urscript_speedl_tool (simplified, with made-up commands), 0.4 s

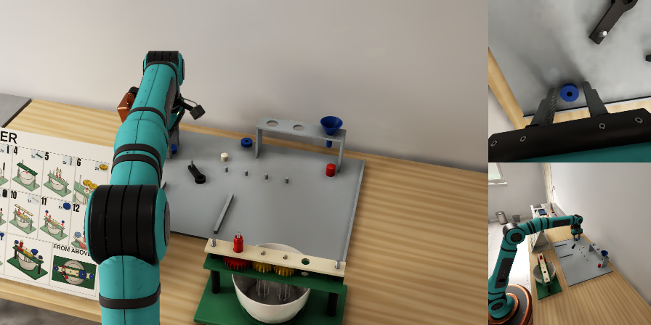R -182 917 1207, 0 100 0, -24 0 -97, 44. Base. Camera 1801, 0 62 78, 100 0 0

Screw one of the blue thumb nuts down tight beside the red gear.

speedl(in_tool([-0.001, 0.000, 0.001, 0.00, 0.00, 0.00]), a=5)
rq_move(199)
set_base([0.000, 0.000, 0.000])
